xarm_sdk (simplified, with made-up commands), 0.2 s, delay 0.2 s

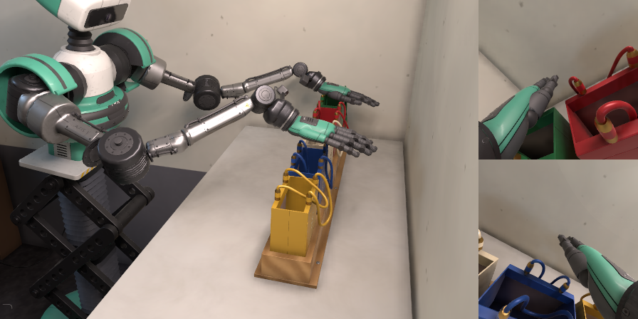R 726 -62 183, 33 10 -94, 94 -6 33, 29, tips 55 104 74, 27 144 96, 4 153 102, -18 145 97, -40 123 85. L 730 412 128, 34 -10 -94, -94 -6 -33, 30, tips 55 -104 74, 27 -143 97, 4 -154 102, -17 -145 97, -40 -123 85. Base. Camera 798 -1056 641, -26 87 -42, 96 28 -1
right.set_servo_cartesian([725.7, -62.4, 183.1, 160.7, -6.5, 88.9])
right.set_gripper_position(258)
right.move_thumb(55.1, 104.3, 74.1)
right.move_index(26.8, 143.7, 96.4)
right.move_middle(4.3, 153.2, 102.1)
right.move_ring(-17.8, 145.0, 97.1)
right.move_little(-39.9, 123.2, 84.9)
left.set_servo_cartesian([729.8, 412.1, 128.0, -160.4, -6.5, -88.5])
left.set_gripper_position(263)
left.move_thumb(55.1, -104.0, 74.1)
left.move_index(26.7, -143.4, 97.0)
left.move_middle(4.3, -153.9, 101.7)
left.move_ring(-17.4, -145.1, 97.3)
left.move_little(-39.7, -122.9, 85.0)
base.move(0.0, 0.0, 0.0)

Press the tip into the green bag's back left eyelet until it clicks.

right.set_servo_cartesian([725.3, -63.2, 180.9, 160.8, -6.5, 88.9])
right.set_gripper_position(259)
right.move_thumb(55.2, 104.7, 74.3)
right.move_middle(4.0, 153.2, 101.6)
right.move_ring(-17.6, 145.2, 97.0)
right.move_little(-40.0, 123.4, 84.6)
left.set_servo_cartesian([733.2, 412.9, 103.2, -161.2, -7.2, -88.6])
left.move_index(27.2, -143.8, 96.8)
left.move_ring(-17.4, -145.2, 97.2)
left.move_little(-39.7, -123.0, 84.9)
